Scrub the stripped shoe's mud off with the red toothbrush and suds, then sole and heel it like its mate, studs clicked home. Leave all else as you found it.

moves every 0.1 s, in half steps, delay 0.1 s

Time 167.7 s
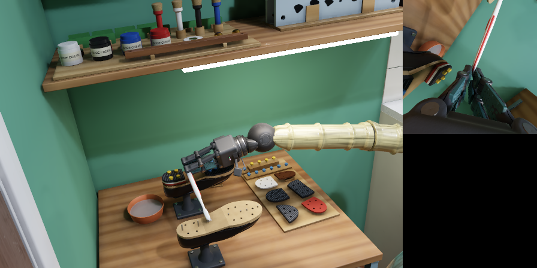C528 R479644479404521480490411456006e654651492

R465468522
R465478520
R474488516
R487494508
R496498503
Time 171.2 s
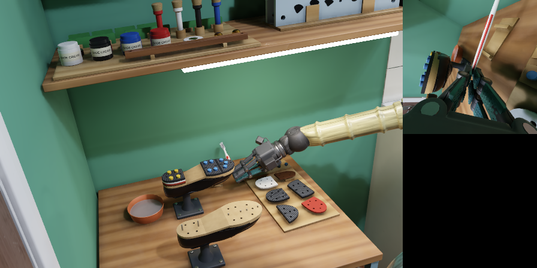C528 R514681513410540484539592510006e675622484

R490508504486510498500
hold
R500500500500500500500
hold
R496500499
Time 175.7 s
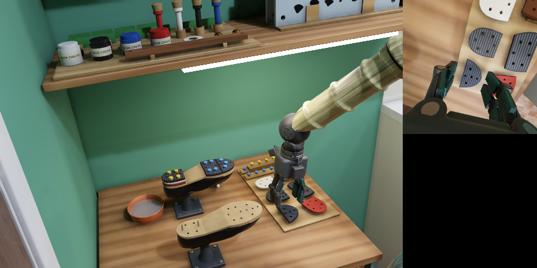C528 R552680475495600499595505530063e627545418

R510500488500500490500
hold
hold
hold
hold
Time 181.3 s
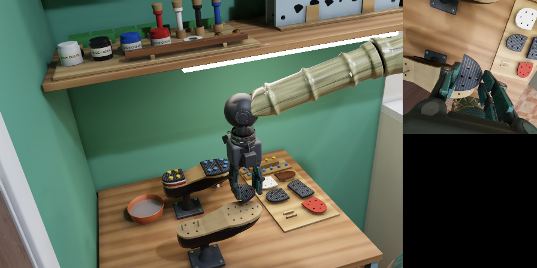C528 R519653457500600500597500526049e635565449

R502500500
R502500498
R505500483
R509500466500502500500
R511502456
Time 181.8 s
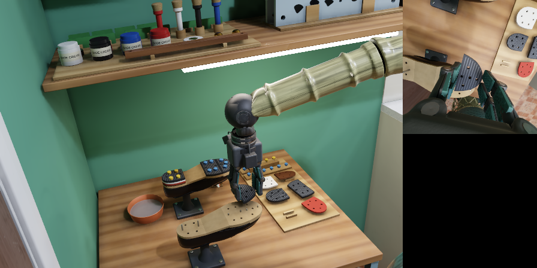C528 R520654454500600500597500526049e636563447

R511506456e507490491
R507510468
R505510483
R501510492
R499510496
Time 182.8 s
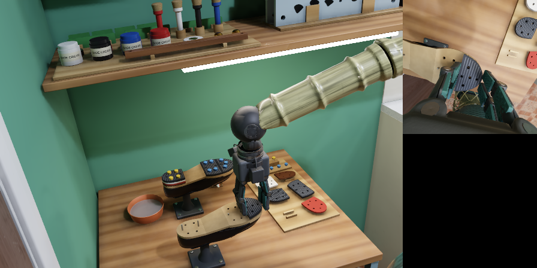C528 R522658446500600500597500525049e636562446

R500506500
hold
hold
R500502500500500500510
R500502500500500500508
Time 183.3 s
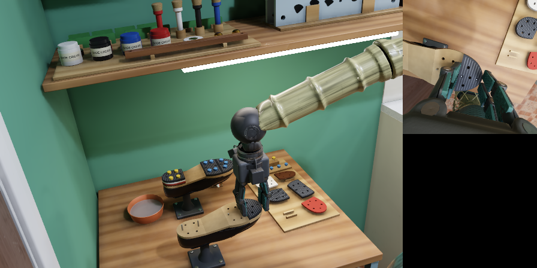C528 R522658446500600499597500525049e636562446

hold
hold
hold
hold
R502486500500502500500
R505476503500504500500
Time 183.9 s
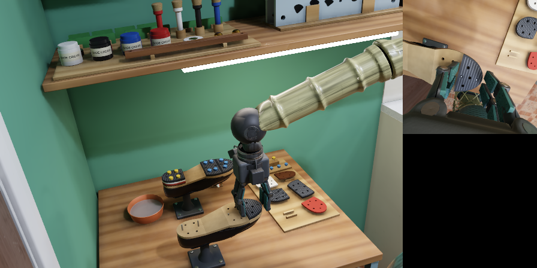C528 R522659446500600499597500525057e636562446

R517478516500512500500e522494497
R527488532500522500500e530496497
R537496545500530500500e534494495
R544502548500534500500e536494494
R544508550500534500500e534494495
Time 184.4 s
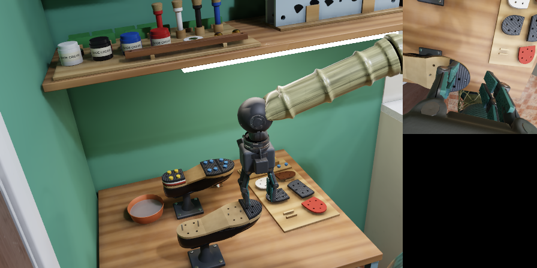C528 R529655454500600499600500506057e645560444

R545512552500534500537e530496495
R543514552500534498500e528496498
R542518550502536498500e524498498
R541522552502536500500
R540524550500534500500
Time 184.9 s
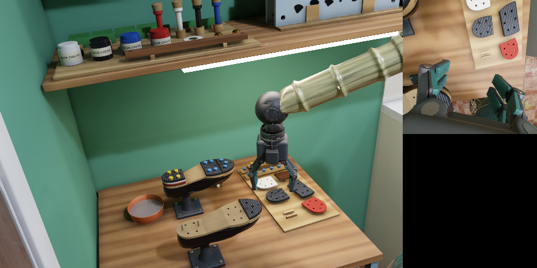C528 R541659468500600499596500473094e652560444

R540526550500534500500
R538530551502534500500
R538532549502534498500e509504503
R538534549500536498500e507506507
R538536551500536500500e505504507
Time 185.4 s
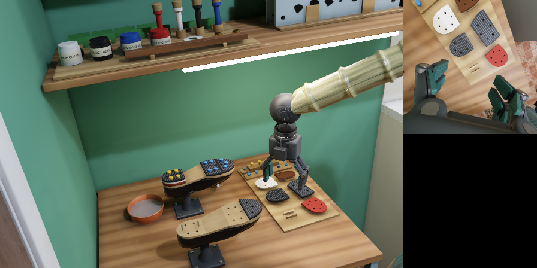C528 R552667482500600499582500443094e655560445

R536536549502534500500e503504506
R536536547502534500500
R536536549500534500500
R536534547500534500500
R533530543502530498500e499506508
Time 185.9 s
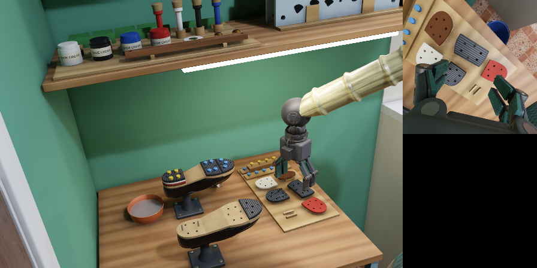C528 R562677496499600499559500419094e656562447

R528522534502524498500
R520514525500518500500
R510506513
R503502504
hold
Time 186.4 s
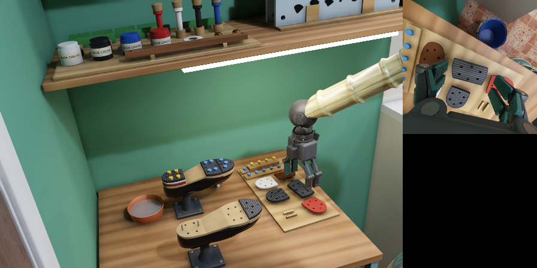C528 R568681503499600499544500410094e656563448

hold
hold
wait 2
R498498500
hold
hold
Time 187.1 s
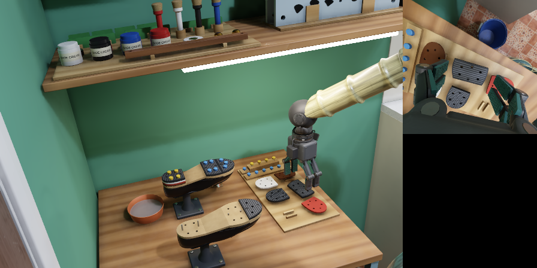C528 R567681503499600500544500410094e656563448

hold
R498518498
R496534499
R496534501
R498524500
R500516498e497506507
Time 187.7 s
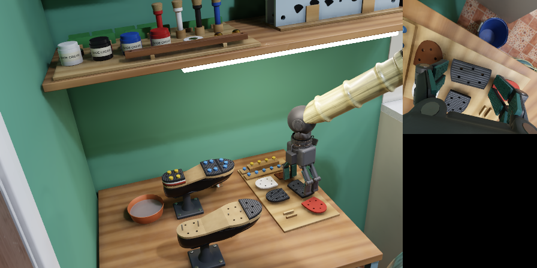C528 R567687503499600499544500410094e653565450

R500514498e499506506
R500510500e499504504
R500506500e498502502
Re498500500
hold
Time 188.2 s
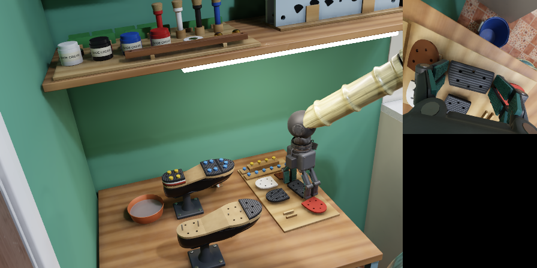C528 R567690503499600499545500410094e653566451

hold
R500500500500502500490
hold
hold
hold
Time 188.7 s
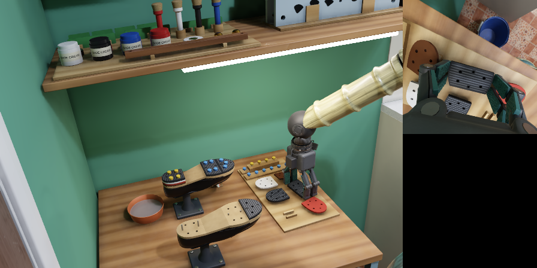C528 R567690503499600499544500410087e653566451

hold
R500500498502500500496
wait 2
R500500500
R498498500
R495488497
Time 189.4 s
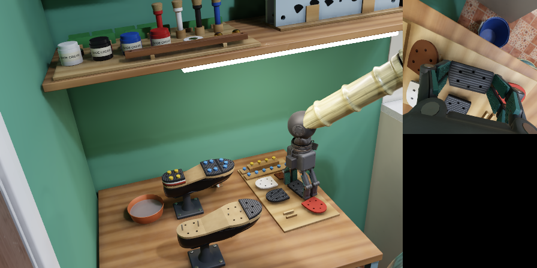C528 R567690503499600500544500410087e652565451

R490474489e505492491
R475460472500502500500e497484482
R461452456500504500500
R448446443500506500500
R445442436498508500500e473468458
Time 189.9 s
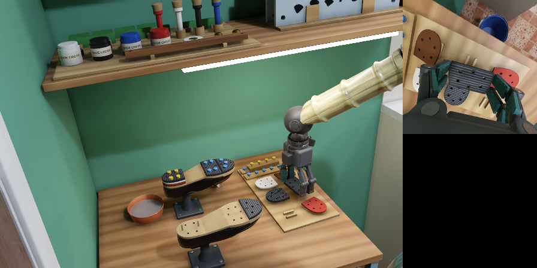C528 R560681496500600500542501409087e649559444

R445440434498508500500e475468457
R447440433500506500500e475470457
R446442430500506500500e475470455
R448444429498508500500e474472453
R448446427498508500500e474474453
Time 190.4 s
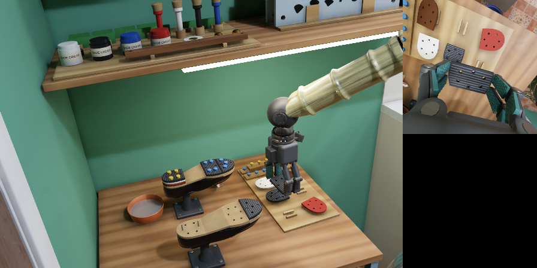C528 R545665477500600500535501406087e642550431

R446450426500506500500e472476454
R443456424500506500500
R441468422498506500500
R437484425498506500500e456488462
R438498431500506500500e451494469
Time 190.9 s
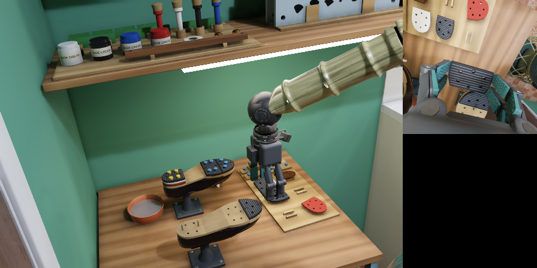C528 R530654456500600500529500404087e631545417

R451508447500506500500
R466510465498504502500
R481508483
hold
R500500502500500500500
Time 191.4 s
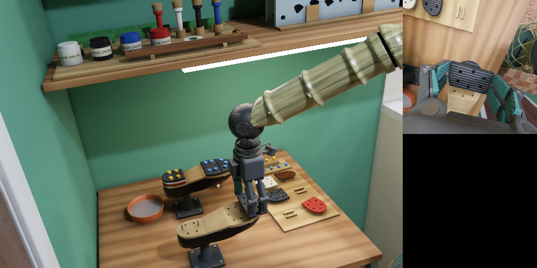C528 R520656445499600500526500403087e624544414

hold
hold
hold
R483500495
R464500491
R454502491e462510502
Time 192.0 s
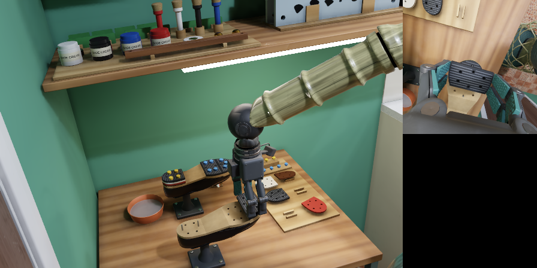C528 R519656445499600500526500403087e622544414

R456506491e464510506
R468508493e472508502
R481508495e484506501
R491508497e492504501
R498508498e496502503
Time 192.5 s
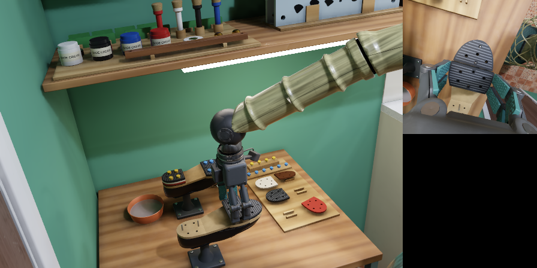C528 R509657443500600500526500403087e613547414

R500508498
R498506500
R500506500
R502506500
R500508500
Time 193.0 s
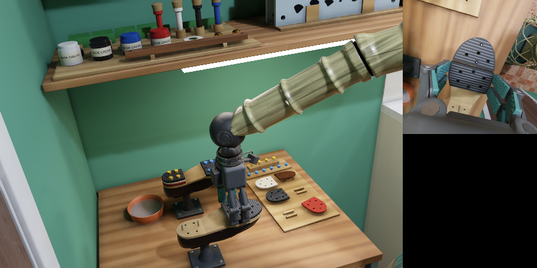C528 R509659443500600500526500403087e613547414

R498508500
hold
hold
R500502500500500500510
R500502500500500500507
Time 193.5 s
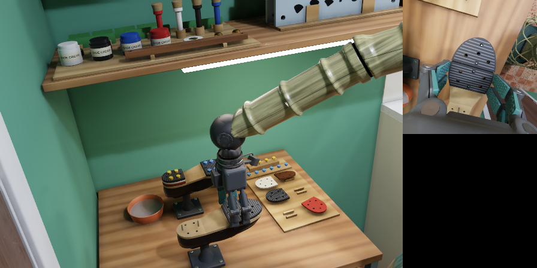C528 R509660443500600499526500403088e612548415

hold
hold
R500498500
hold
hold
R502486502
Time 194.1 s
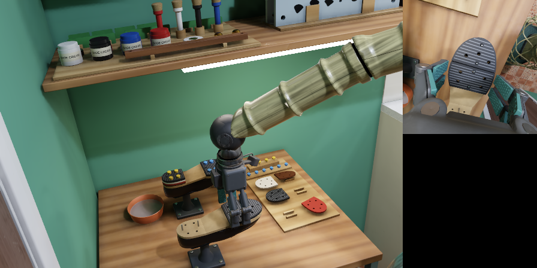C528 R509661443500600500526500403094e612548415

R507472507500498500500
R524472526500492500500
R542480546500486500460e548502533
R557488568500480500460e562508549
R567494580500478500460e567512554
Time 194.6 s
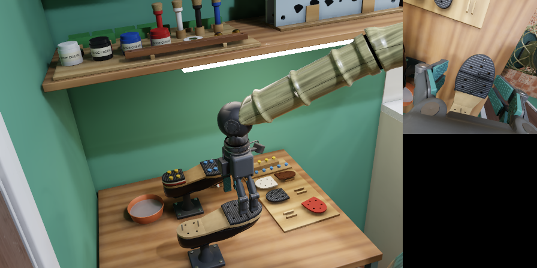C528 R517655453500600500535500406084e623547420

R568502584500476500460e565518554
R566512587500476500460e559522555
R564522587502478500500e553526556
R560528588502478500500e550530557
R555534589500476500500e541536556
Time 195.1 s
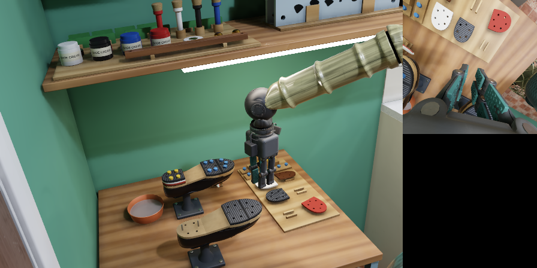C528 R535658476499600500555500416019e639554436

R551540589500478498500e535540557
R549542589502478498500e531542556
R545544590502478500500e531544554
R541542591502478500500e527548552
R539542593502478500500e522550551
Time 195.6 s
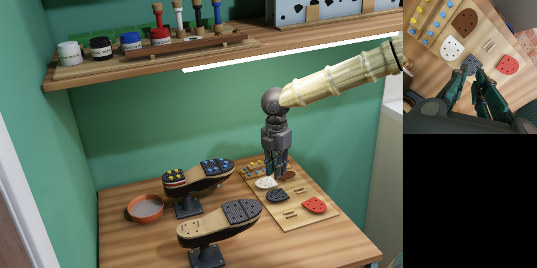C528 R548670502500600499572500430019e648567452

R539538595500478500500e520550549
R538534597500480500500e518550548
R536530600502480500500e515552546
R536526598502478500500e513552543
R534520598502480500500e510552539
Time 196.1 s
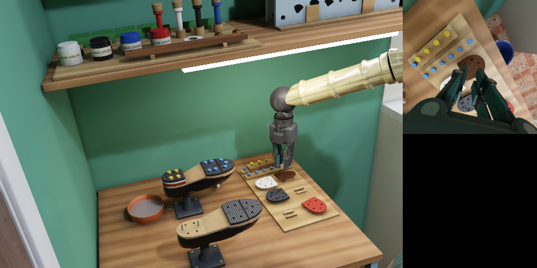C528 R559679529500600499584500446019e653582466

R533514592502482500500
R524510573502484500500
R516504550502490500500
R506500525
R501500508502498500500
